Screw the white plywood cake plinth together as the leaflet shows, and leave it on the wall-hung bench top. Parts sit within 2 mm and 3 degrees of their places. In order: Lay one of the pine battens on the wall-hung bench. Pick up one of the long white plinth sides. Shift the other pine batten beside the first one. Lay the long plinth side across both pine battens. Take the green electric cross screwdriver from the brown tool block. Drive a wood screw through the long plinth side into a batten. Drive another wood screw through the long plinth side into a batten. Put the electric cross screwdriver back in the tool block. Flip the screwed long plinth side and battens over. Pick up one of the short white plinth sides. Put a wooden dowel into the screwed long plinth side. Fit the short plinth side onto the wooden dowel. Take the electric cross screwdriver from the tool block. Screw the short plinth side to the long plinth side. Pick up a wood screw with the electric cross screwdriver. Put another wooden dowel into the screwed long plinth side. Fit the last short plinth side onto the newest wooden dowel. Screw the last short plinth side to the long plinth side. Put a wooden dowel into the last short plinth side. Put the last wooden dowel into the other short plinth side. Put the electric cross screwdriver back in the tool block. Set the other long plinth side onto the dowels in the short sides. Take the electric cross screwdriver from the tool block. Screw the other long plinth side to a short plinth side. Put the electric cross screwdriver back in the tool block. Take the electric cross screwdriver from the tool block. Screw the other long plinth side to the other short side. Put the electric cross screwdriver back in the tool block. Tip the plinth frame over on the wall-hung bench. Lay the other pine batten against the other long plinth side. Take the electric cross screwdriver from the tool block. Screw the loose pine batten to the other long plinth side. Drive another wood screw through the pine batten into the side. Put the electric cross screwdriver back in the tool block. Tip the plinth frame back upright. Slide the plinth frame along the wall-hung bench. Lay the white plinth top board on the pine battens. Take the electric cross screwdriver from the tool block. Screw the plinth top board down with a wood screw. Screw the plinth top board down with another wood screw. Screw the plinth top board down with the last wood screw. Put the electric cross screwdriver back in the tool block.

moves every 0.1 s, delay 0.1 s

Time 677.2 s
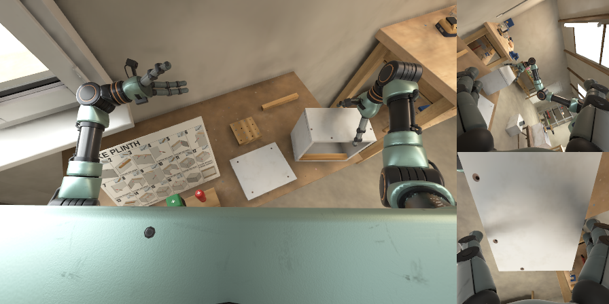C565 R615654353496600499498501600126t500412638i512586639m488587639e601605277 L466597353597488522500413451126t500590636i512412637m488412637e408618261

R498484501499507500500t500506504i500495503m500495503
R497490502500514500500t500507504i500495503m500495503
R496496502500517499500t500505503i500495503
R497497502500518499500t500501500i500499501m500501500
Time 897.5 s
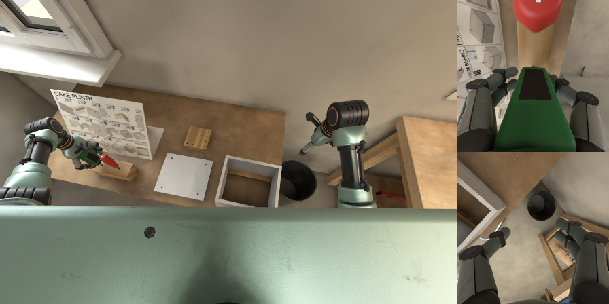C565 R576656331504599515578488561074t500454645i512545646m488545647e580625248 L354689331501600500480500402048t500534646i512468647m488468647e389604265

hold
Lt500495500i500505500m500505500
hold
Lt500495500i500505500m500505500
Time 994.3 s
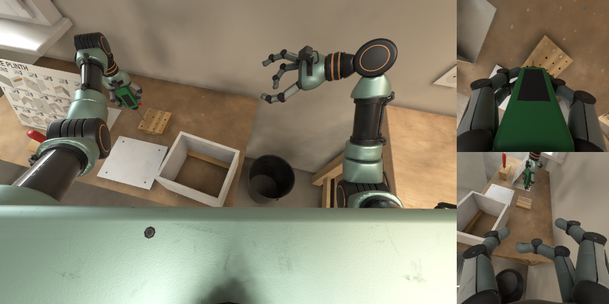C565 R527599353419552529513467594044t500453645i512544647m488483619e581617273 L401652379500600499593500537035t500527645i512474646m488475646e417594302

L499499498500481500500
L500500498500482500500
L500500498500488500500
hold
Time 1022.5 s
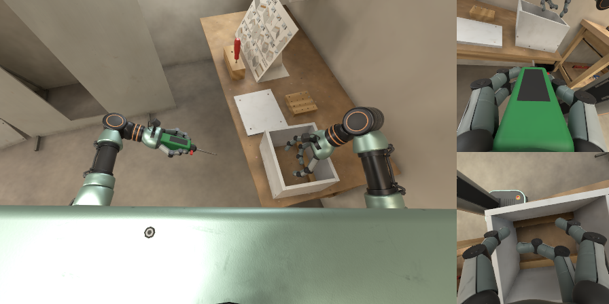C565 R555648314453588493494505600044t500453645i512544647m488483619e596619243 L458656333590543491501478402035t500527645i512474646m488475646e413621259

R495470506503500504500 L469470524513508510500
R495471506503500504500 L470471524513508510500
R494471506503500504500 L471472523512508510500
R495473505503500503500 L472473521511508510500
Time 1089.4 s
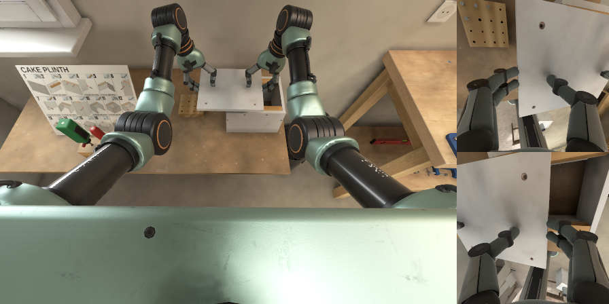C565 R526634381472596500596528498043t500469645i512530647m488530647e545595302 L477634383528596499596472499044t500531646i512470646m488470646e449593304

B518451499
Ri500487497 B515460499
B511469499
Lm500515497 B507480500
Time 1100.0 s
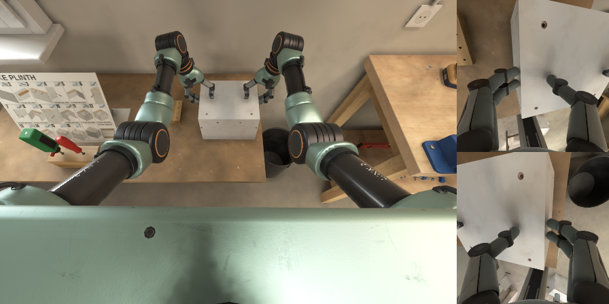C565 R527650382471596502596529500044t500469645i512530647m488530647e551598301 L473650382529596501596471500043t500531646i512470647m488470647e449598302

R507479498 L492479498
R506477498 L494477498
R504481498 L496481499
R503486499 L497486499
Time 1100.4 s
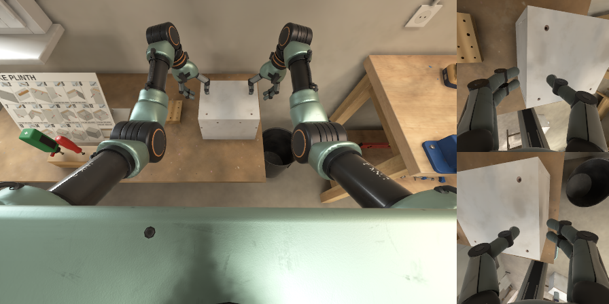C565 R530643382471596502596529500044t500469645i512530647m488530647e552598302 L471643382529596501596471500043t500531646i512470647m488470647e448598302

R502491499 L498490499
R501495499
hold
hold
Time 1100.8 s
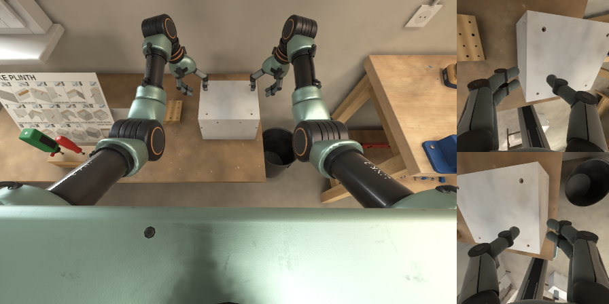C565 R531639382471596502596529500044t500469645i512530647m488530647e552597302 L470639382529596501596471500043t500531646i512470647m488470647e448597303

hold
L492496500501503500500t500506500i500493500m500493500
L483492502502505500500
L473489502504507501500
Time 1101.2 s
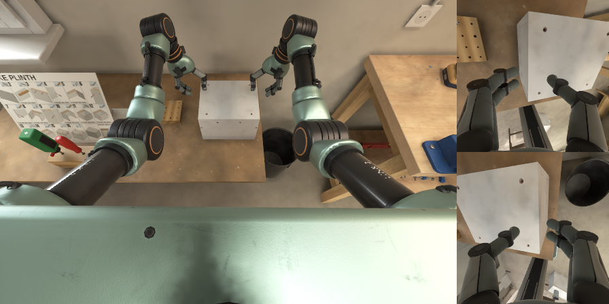C565 R531639382471596502596530500044t500469645i512530647m488530647e552597302 L466638383529596501596471496051t500535646i512466647m488466647e445596304

L465489502505509501500t500503500
L456489500505512501500
L451489498505515500500
L449492495506517500500
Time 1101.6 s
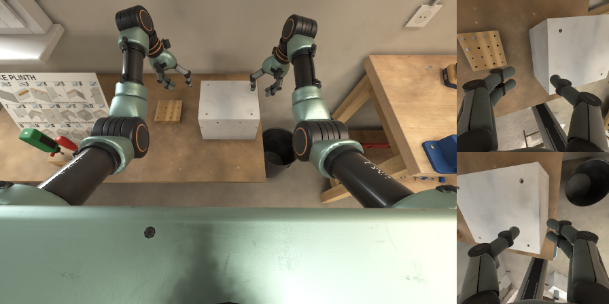C565 R531639382470596502596530500044t500469645i512530647m488530647e552597302 L451634384528596503594473480056t500537645i512464646m488464646e438596304

L450496492506517499500
L450500488505516499500
L451501486505516499500
L453502484506517499500
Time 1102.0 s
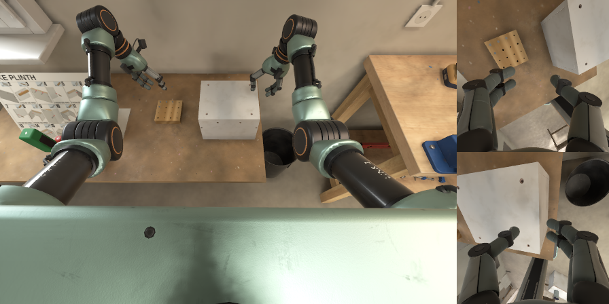C565 R531639382471596502596529500044t500469645i512530647m488530647e552597302 L430633380530595504586474456057t500538645i512464646m488464646e424596302

L453503482506517500500
L453504480506516500500
L452503478506516500500
L453502477506516501500
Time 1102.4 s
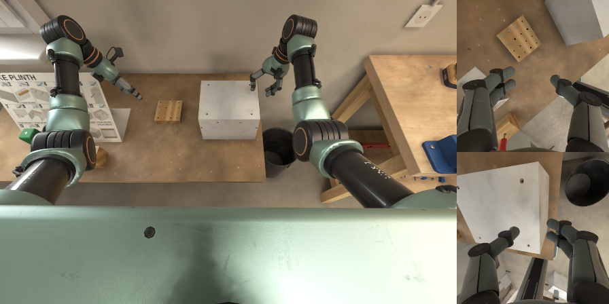C565 R531639382471596501596529500044t500469645i512530647m488530647e552597302 L410635373532595504572479434057t500538645i512464646m488464646e409597295

L454500476506516503500
L454499475506516504500
L456497475505515504500
L456496475505515505500
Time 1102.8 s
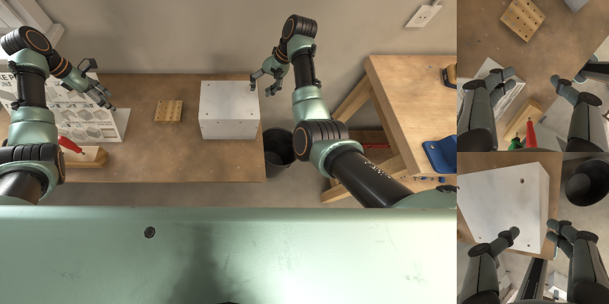C565 R531639382471596502596529500044t500469645i512530647m488530647e553597302 L389635363529595505555488417057t500538645i512464646m488464646e396596286

L457494475504515506500
L456492475504515507500
L456491475503515508500
L457491475502515509500
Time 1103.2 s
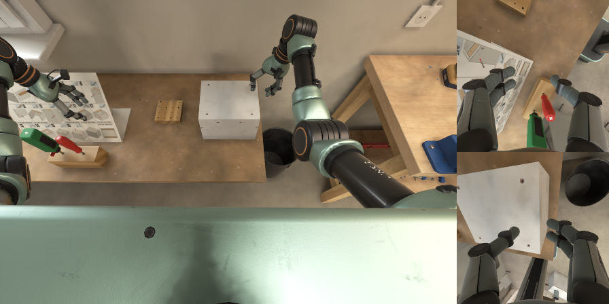C565 R531639382471596502596529500044t500469645i512530647m488530647e553597303 L368633352520598505533498406057t500538645i512464646m488464646e382590275

L456491474501515509500
L458491475501513509500
L461492476500512508500
L465494478499510507500
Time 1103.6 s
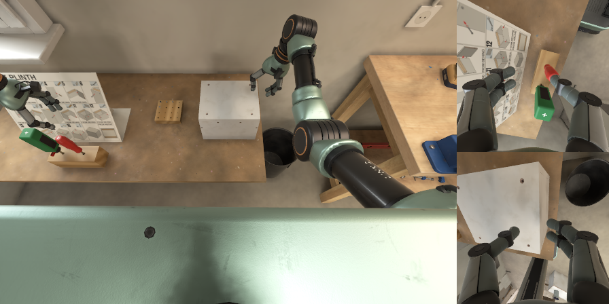C565 R531639382471596502596529500044t500469645i512530647m488530647e553597303 L351630343510599504515502401057t500538645i512464646m488464646e376585269

L469497481499508506500
L473499482499507505500
L479500484499505503500
L483500486499504502500
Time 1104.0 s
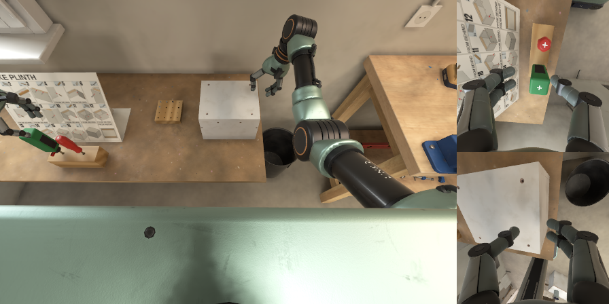C565 R531639382471596502596529500044t500469645i512530647m488530647e553597303 L337630335503600501503501400057t500538645i512464646m488464646e371580263

L487501489499503502500
L491501492
L494500494500501501500
L498499496
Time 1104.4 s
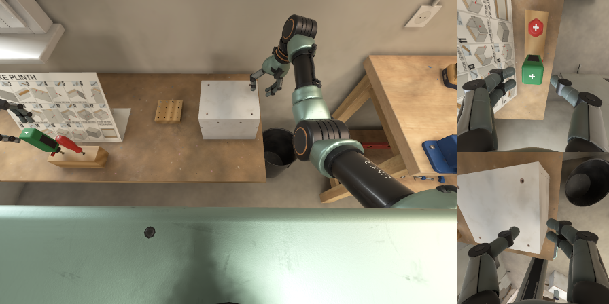C565 R531639382471596502596529500044t500469645i512530647m488530647e553597303 L332631332501600500499500400057t500538645i512464646m488464646e370578262

hold
hold
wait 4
L503499498
hold
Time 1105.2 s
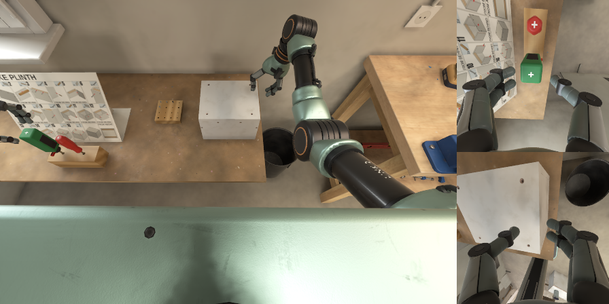C565 R531639382471596502596529500044t500469645i512530647m488530647e553597303 L332631332501600500499500400057t500538645i512464646m488464646e370578261

L502498498
hold
hold
L501505499499500500500
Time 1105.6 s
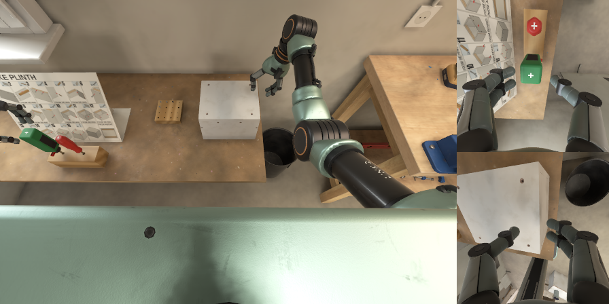C565 R531639382471596502596529500044t500469645i512530647m488530647e553597303 L332631332501600500499500400057t500538645i512464646m488464646e370578261

L501514499498500500500
L501523499498500500500
L500528499
L501533499499500501500
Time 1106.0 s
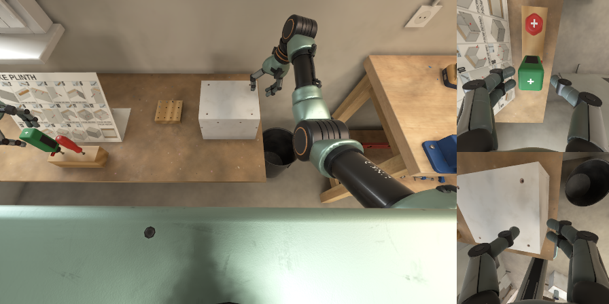C565 R531639382471596502596529500044t500469645i512530647m488530647e553597303 L332640332501600498499498400057t500538645i512464646m488464646e373583264

L501534498
L502530498
L501522499
L501515499
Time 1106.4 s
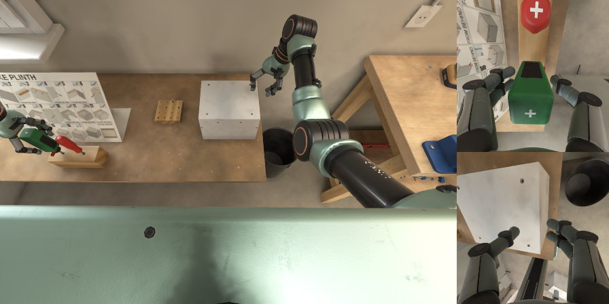C565 R531639382471596502596529500044t500469645i512530647m488530647e553597303 L332652332501600497499497400057t500538645i512464646m488464646e376587267

L502510499
hold
hold
hold
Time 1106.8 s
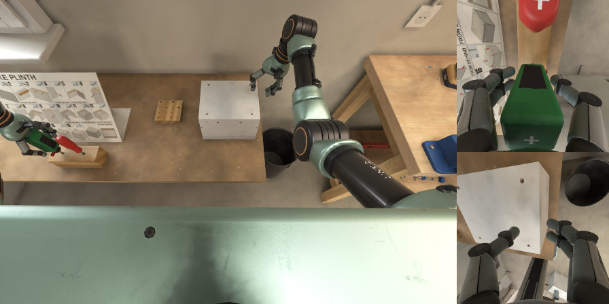C565 R531639382471596502596529500044t500469645i512530647m488530647e553597303 L332656332501600497499497400057t500538645i512464646m488464646e377588268

L501499498
Lt500496500i500504500m500504500
Lt500494500
Lt500480495i500515497m500515497
Lt500495499i500504499m500504499
Lt500503501i500499501m500499501
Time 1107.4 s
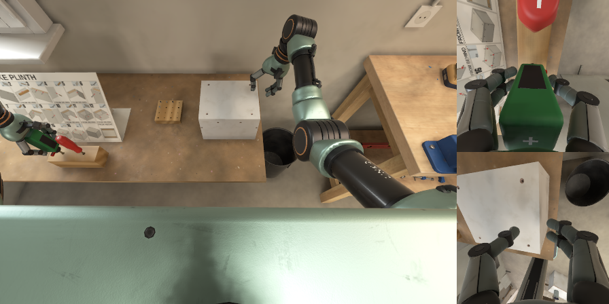C565 R531639382471596502596529500044t500469645i512530647m488530647e553597303 L332656332501600497499497400044t500530645i512469646m488469646e377588268

Lt500507502i500496501
Lt500505501i500497501m500497501
Lt500502500i500499500m500499500
hold
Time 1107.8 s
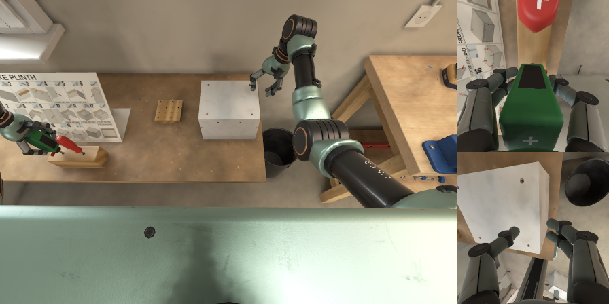C565 R531639382471596502596529500044t500469645i512530647m488530647e553597303 L332656332501600497499497400048t500534646i512468647m488468647e377588268

Lt500499500
L501499499
L501500499
L502501499
L502501498
L502502498
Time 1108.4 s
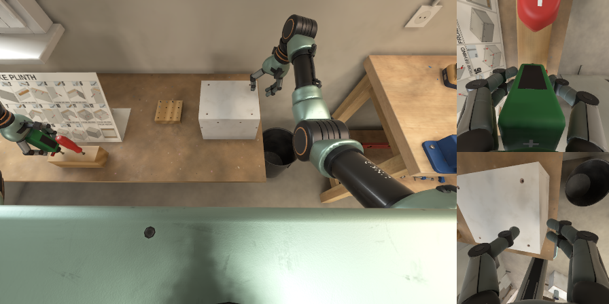C565 R531639382471596502596529500044t500469645i512530647m488530647e553597303 L332657332501600497499497400048t500533646i512468647m488468647e378588269

hold
L501501499
L501501499
hold
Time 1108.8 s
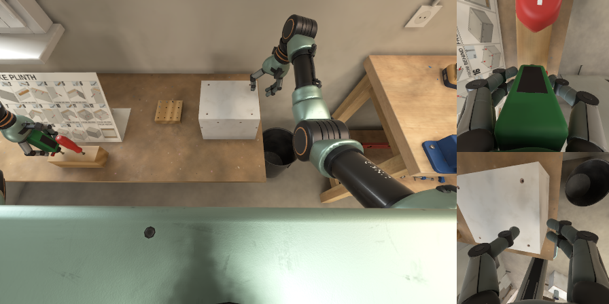C565 R531639382471596502596529500044t500469645i512530647m488530647e553597303 L332658332501600497499497400048t500533646i512468647m488468647e378589269

hold
hold
L501499498
L501500498
L501502498
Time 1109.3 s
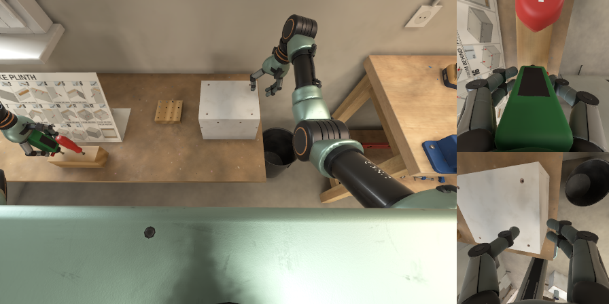C565 R531639382471596502596529500044t500469645i512530647m488530647e553597303 L332659332501600497499497400048t500533646i512468647m488468647e378589269

L501502498
L502502498
hold
L501502499
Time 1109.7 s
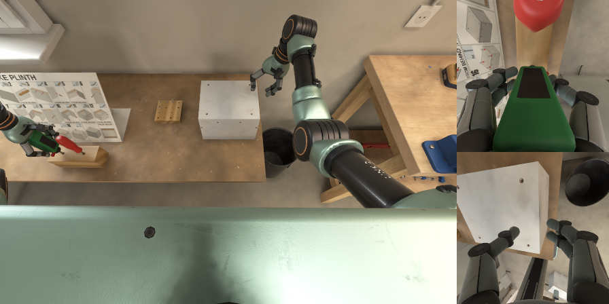C565 R531639382471596502596529500044t500469645i512530647m488530647e552597303 L332659332500600497499497400048t500533646i512468647m488468647e378589269

hold
hold
hold
hold
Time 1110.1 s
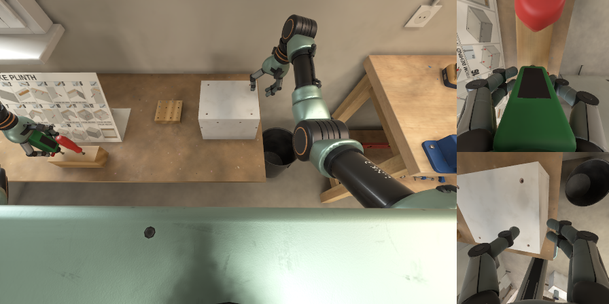C565 R531639382471596502596529500044t500469645i512530647m488530647e552597303 L331659332500600497499497400048t500533646i512468647m488468647e378589270

hold
hold
Lt500495500i500505500m500505500
hold
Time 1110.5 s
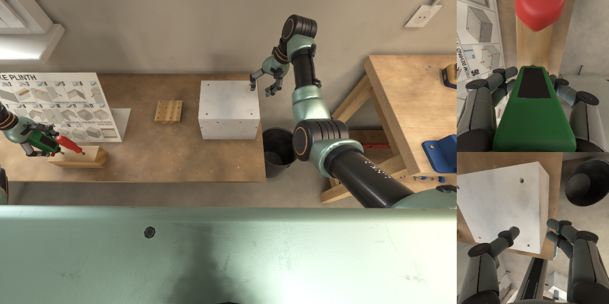C565 R531639382471596502596529500044t500469645i512530647m488530647e552597303 L331659332500600497499497400046t500532646i512469647m488468647e378589270

Lt500495500i500505500m500505500
Lt500495500i500501500m500505500
Lt500490497i500507498m500507498
Lt500474490i500521494m500520494
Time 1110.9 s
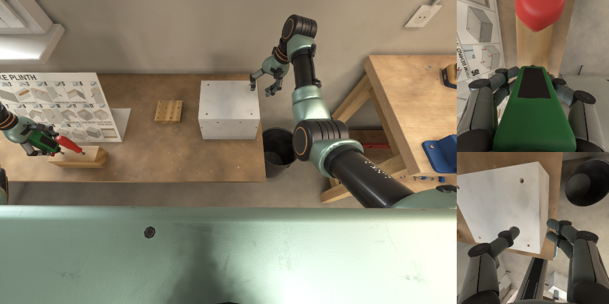C565 R531639382471596502596529500044t500469645i512530647m488530647e552597303 L331659332500600497499497400039t500528646i512472647m488472647e378589270

Lt500460479i500533487m500532487
Lt500458475i500535485m500535485
Lt500457475i500535485m500535485
Li500535485
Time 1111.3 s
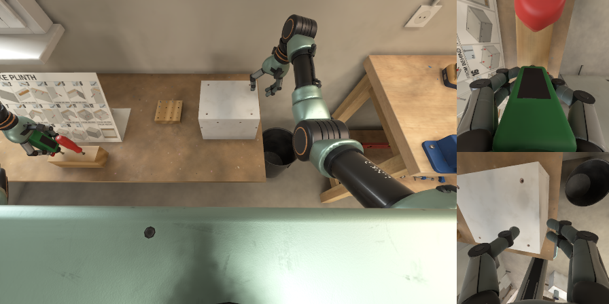C565 R531639382471596502596529500044t500469645i512530647m488530647e552597303 L332659332500600497499497400035t500526645i512474646m488474646e378589270

hold
hold
hold
hold
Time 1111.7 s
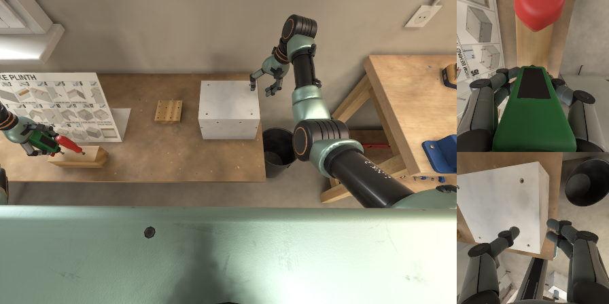C565 R531639382471596502596529500044t500469645i512530647m488530647e552597303 L332659332500600497499497400035t500526645i512474646m488474646e378589270

hold
hold
hold
hold
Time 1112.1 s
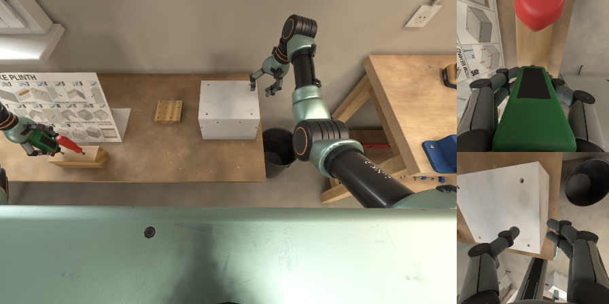C565 R531639382471596502596529500044t500469645i512530647m488530647e552597303 L332659332500600497499497400035t500526645i512474646m488474646e378589270

hold
L501491499
L501482499
L501469498
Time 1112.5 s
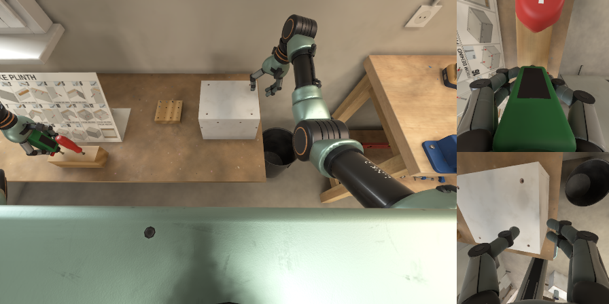C565 R531639382471596501596529500044t500469645i512530647m488530647e553597303 L332658332501600497499497400035t500526645i512474646m488474646e378589269

L502459498
L502449500501501500500
L505446503501502500500
L513452511502506500500
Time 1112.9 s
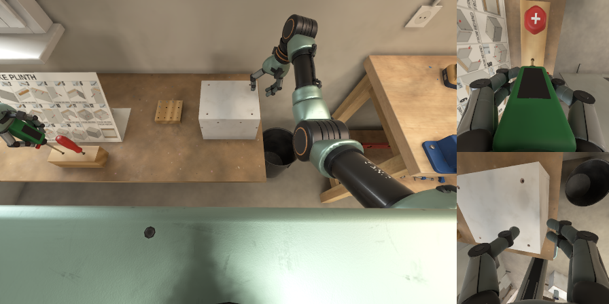C565 R531639382471596502596529500044t500469645i512530647m488530647e553597303 L332641332500600498498498400035t500526645i512474646m488474646e374584265

L523461519503511500500
L535480524503516500500
L543497524502518501500
L547509522501517501500
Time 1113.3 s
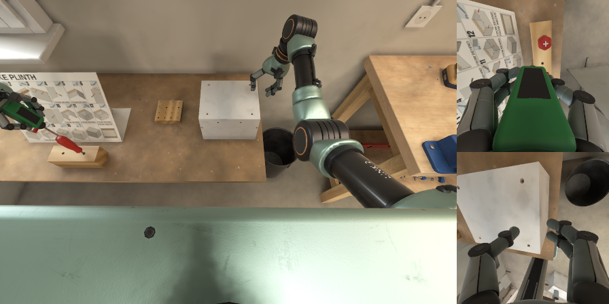C565 R531639382471596501596529500044t500469645i512530647m488530647e553597303 L343629341500600501481501402035t500526645i512474646m488474646e374582267

L547514520500516501500
L548516517500515501500
L548515515500514501500
L550514514500513501500
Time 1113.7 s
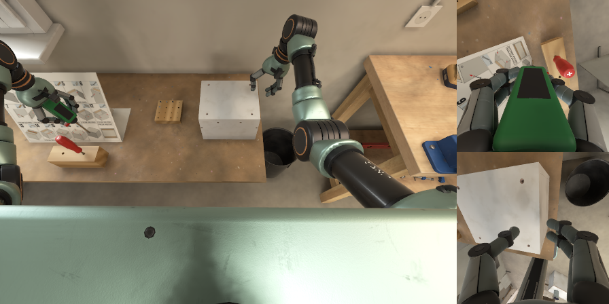C565 R531639382471596502596529500044t500469645i512530647m488530647e553597302 L363635350499600502458501409035t500526645i512474646m488474646e382592272

L552511514500513500500
L552508514501513500500
L552507513501514501500
L547505512502513501500
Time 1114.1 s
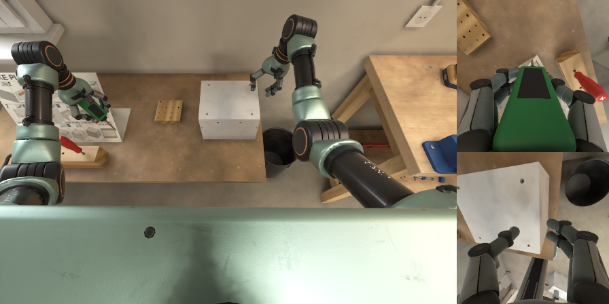C565 R531639382471596501596529500044t500469645i512530647m488530647e553597302 L384641356498600502441501419035t500526645i512474646m488474646e395602277

L544504511504513500500
L535503509504512499500
L527504507503510499500
L518502505503507499500
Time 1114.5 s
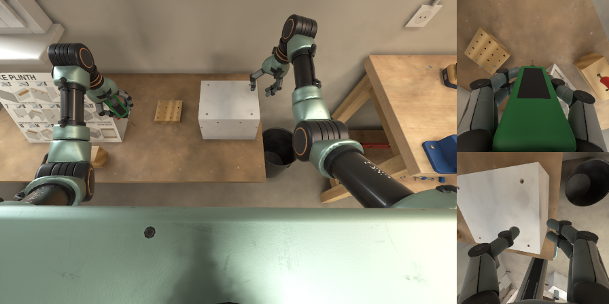C565 R531639382471596502596529500044t500469645i512530647m488530647e552597302 L400644361499600507428504431035t500526645i512474646m488474646e406608280

L512501503502504499500
L506499500501502500500
hold
L501498498
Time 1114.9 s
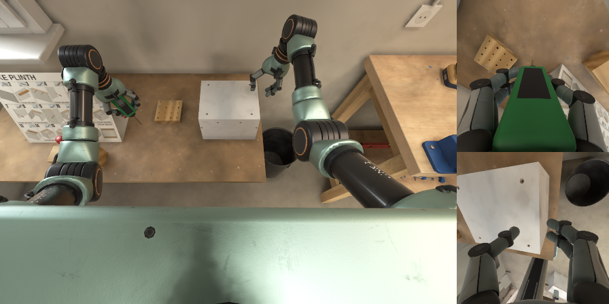C565 R531639382471596501596529500044t500469645i512530647m488530647e552597302 L405645363500600509424506436035t500526645i512474646m488474646e410610281

hold
hold
hold
L500497499
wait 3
R501497498 L500496499
R501492498e501491502 L500491499e501492502
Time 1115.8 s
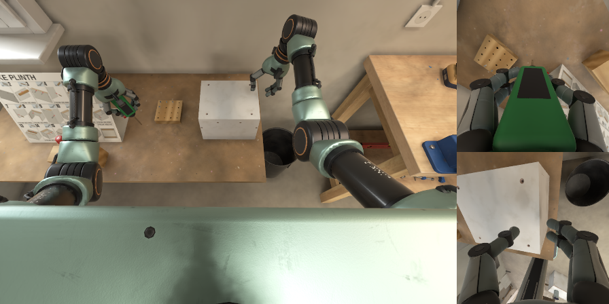C565 R531639382471596502596529500044t500469645i512530647m488530647e552597302 L405645363500600509424506436035t500526645i512474646m488474646e410610281

R501485498e501483502 L501484498e501485502
R501478498e501477502 L501477498e501479502
R501473498e500475503 L501472498e501477503
R501473498e500475503 L501472498t500458476m500536484e501477504
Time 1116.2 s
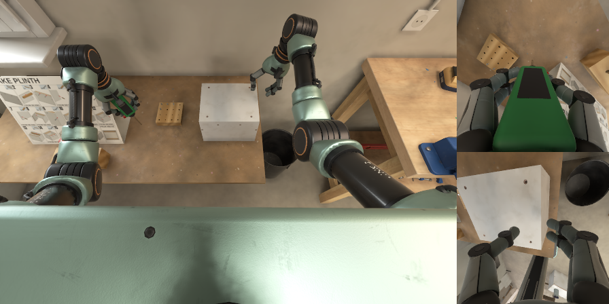C565 R531639382471596501596529500044t500469645i512530647m488530647e553597302 L404644363500600509424506436035t500526645i512474646m488474646e410610281

R501476499e500476503 L501475499e501478503
R501480499e501477502 L501478499e502479503
R501478499e501477502 L501476499e501478503
R501477498e500476502 L501476499e501478502
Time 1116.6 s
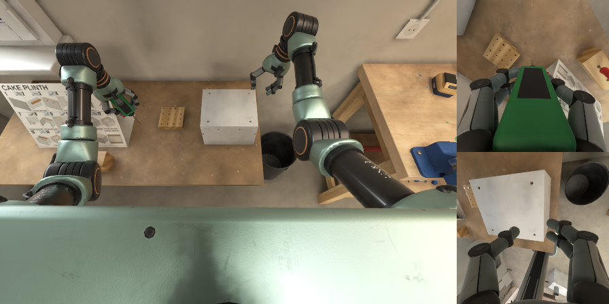C565 R531638382471596501596529500044t500469645i512530647m488530647e552596303 L404643363500600509424506436035t500526645i512474646m488474646e410609281

R501478497e500477502 L501477498e501478502
R501479498e500476502 L501478498e502478502
R501479498e501476502 L501477499e502478502
R501479499e501476502 L501478499e502478502
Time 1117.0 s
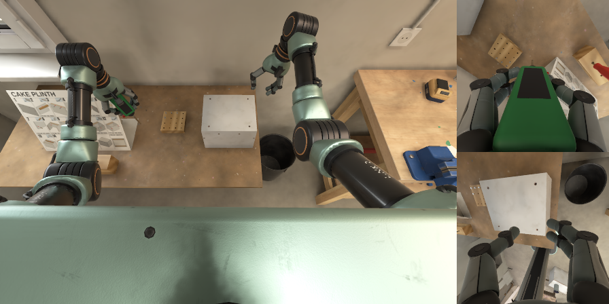C565 R531638382471596501596529500044t500469645i512530647m488530647e552595302 L404643363500600509424506436035t500526645i512474646m488474646e410608281

R501485498e501478501 L501483499e502480501
R501492498 L501491498
R501497498 L501496498
hold
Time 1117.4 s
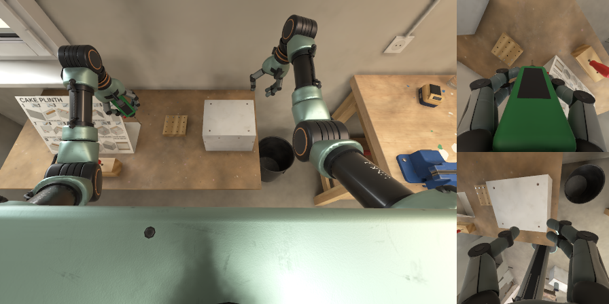C565 R531640382471596502596529500044t500469645i512530647m488530647e552597302 L404645363500600510424506436035t500526645i512474646m488474646e410610281

hold
hold
hold
B503505494
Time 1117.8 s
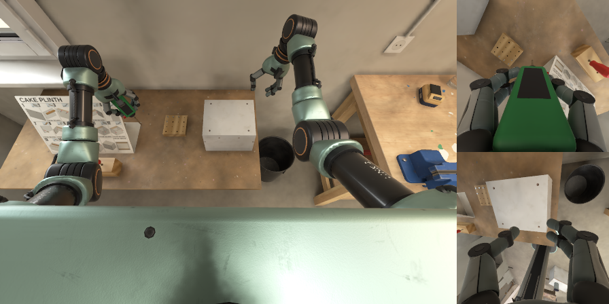C565 R531639382471596502596529500044t500469645i512530647m488530647e553597302 L404645363500600509424506436035t500526645i512474646m488474646e410610280

B510517480
B519531463
B525540453
B526542451
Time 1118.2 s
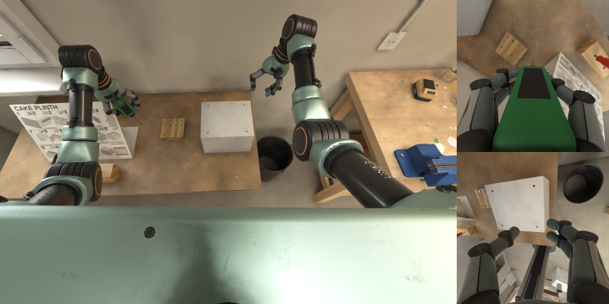C565 R530639383470595502595530500044t500469645i512530647m488530647e550597305 L404644364499600510424506436035t500526645i512474646m488474646e408610283

B522536458
B514524471
hold
hold
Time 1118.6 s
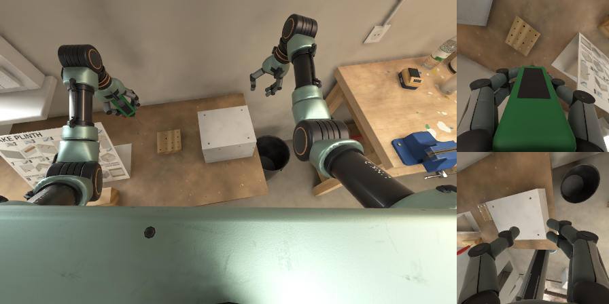C565 R533640381471596501596529500044t500469645i512530647m488530647e556597299 L406646362501600509424506436035t500526645i512474646m488474646e413610278

hold
hold
hold
hold
